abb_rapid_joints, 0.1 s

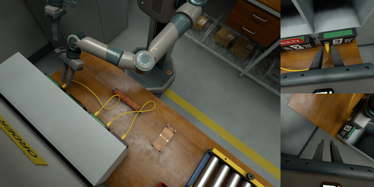R joints 87 52 -72 116 -107 84 -57, 657 -249 185, 48 14 -87, 75 46 49, 22. L joints 78 4 -77 77 -140 87 70, 793 -66 84, 61 1 -80, 2 -100 0, 30. Torso joints 692. Base. Camera 907 500 965, -34 -22 -91, -64 77 6
T_ROB_R: MoveAbsJ [87.1,52.4,-71.9,116.2,-106.9,84.3,-57.1], vmax, fine, tool0;
T_ROB_R: g_MoveTo 21.9;
T_ROB_L: MoveAbsJ [78.2,3.9,-76.7,77.2,-140.0,86.6,69.8], vmax, fine, tool0;
T_ROB_L: g_MoveTo 29.9;
Set_torso [691.9];
Set_base [0.0,0.0,0.0];

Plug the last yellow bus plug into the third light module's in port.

T_ROB_R: MoveAbsJ [87.1,52.4,-71.9,116.3,-106.9,84.3,-57.0], vmax, fine, tool0;
T_ROB_L: MoveAbsJ [79.2,7.4,-75.4,85.9,-138.3,91.9,72.3], vmax, fine, tool0;
Set_base [0.2,0.0,0.0];
